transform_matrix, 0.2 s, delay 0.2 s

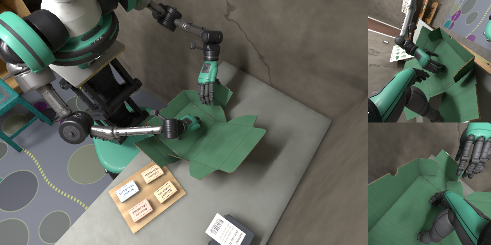R 486 40 817, 1 2 -100, 6 100 2, 80, tips 15 -1 124, 21 93 126, 4 95 125, -12 94 122, -28 95 107. L 493 202 932, 47 5 -88, -5 100 3, 96, tips 16 12 123, 22 -106 124, 4 -106 125, -12 -107 122, -28 -102 104. Base. Camera 754 -345 1755, -28 38 -88, 80 61 1
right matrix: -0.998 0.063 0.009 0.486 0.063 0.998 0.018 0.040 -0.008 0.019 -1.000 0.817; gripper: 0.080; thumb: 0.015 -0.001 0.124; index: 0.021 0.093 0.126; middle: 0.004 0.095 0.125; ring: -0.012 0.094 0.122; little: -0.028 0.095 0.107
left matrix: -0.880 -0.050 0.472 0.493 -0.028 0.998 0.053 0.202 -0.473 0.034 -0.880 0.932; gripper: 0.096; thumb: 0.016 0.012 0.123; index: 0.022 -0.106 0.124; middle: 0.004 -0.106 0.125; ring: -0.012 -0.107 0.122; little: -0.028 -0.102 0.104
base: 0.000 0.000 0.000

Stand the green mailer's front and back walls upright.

right matrix: -0.998 0.067 -0.002 0.485 0.066 0.998 0.018 0.037 0.004 0.017 -1.000 0.802; gripper: 0.061; thumb: 0.016 0.010 0.125; middle: 0.004 0.087 0.126; ring: -0.013 0.094 0.122; little: -0.028 0.096 0.106
left matrix: -0.882 -0.025 0.470 0.503 -0.006 0.999 0.042 0.202 -0.470 0.034 -0.882 0.924; gripper: 0.088; thumb: 0.015 0.003 0.126; index: 0.021 -0.099 0.126; middle: 0.004 -0.102 0.125; ring: -0.012 -0.100 0.122; little: -0.028 -0.101 0.105
